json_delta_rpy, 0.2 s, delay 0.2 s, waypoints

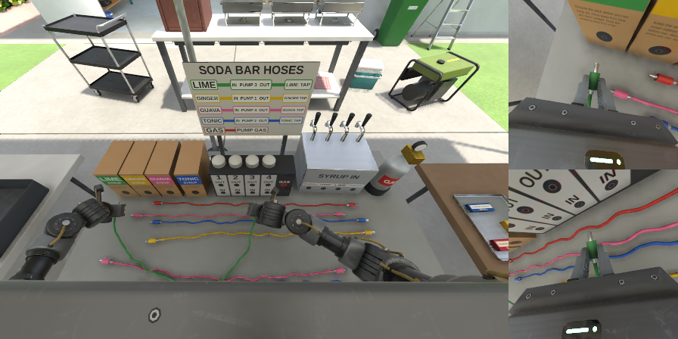R 443 -7 82, 45 24 -86, -8 -95 -31, 16. L 449 594 77, 44 31 -84, 13 -95 -28, 16. Base. Head 0 54. Camera 122 0 824, 58 0 -81, 0 -100 0

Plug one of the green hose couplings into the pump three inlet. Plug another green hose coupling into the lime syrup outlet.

{"right": {"position": {"x": 41.0, "y": 23.2, "z": -30.8}, "rotation": {"roll": -5.9, "pitch": 0.6, "yaw": 5.2}, "grip": 0.00}, "left": {"position": {"x": 31.9, "y": 10.4, "z": -25.1}, "rotation": {"roll": -0.8, "pitch": 4.3, "yaw": -6.4}, "grip": 0.00}, "base": {"forward": -0.2, "left": 0.0, "turn_left": 0.1}, "head": {"pan": -0.4, "tilt": -0.3}}
